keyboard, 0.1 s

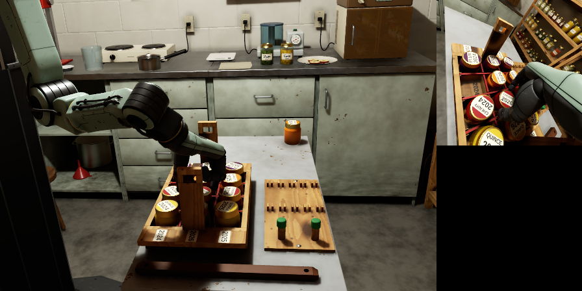R -61 444 818, 0 100 0, 78 0 63, 36, tips 20 18 149, 19 94 150, 8 52 88, -13 48 79. Base. Camera 531, -2 38 92, 100 5 0

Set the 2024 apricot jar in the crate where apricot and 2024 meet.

> d5 r13 w8 z2
